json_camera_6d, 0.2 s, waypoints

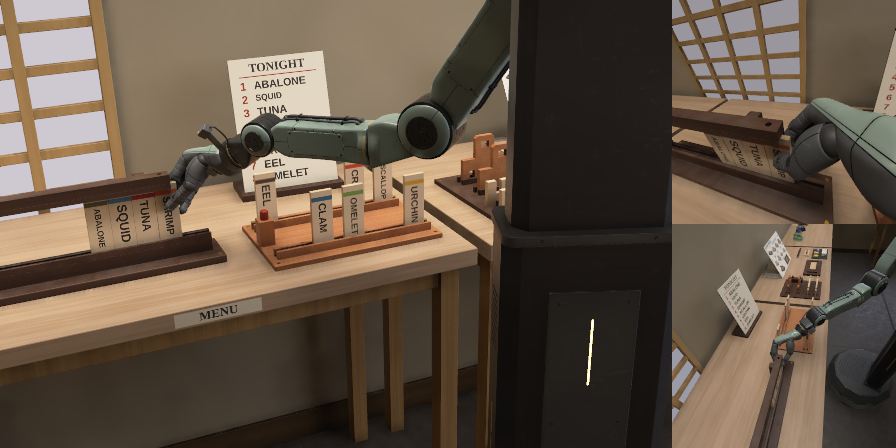R -336 -47 1804, -60 79 11, -38 -41 83, 3, tips 20 43 148, 27 66 150, 5 65 150, -16 61 146. Camera 757, -4 -92 -38
{"arm": {"position": [-0.336, -0.047, 1.804], "rotation": [-0.701, -0.457, -0.548, -0.381, -0.410, 0.829], "gripper": 0.003, "thumb": [0.020, 0.043, 0.148], "index": [0.027, 0.066, 0.150], "middle": [0.005, 0.065, 0.150], "ring": [-0.016, 0.061, 0.146]}}

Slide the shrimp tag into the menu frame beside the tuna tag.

{"arm": {"position": [-0.337, -0.046, 1.804], "rotation": [-0.701, -0.458, -0.547, -0.380, -0.409, 0.829], "gripper": 0.006, "thumb": [0.020, 0.043, 0.148], "index": [0.027, 0.068, 0.150], "middle": [0.005, 0.066, 0.150], "ring": [-0.016, 0.063, 0.146]}}
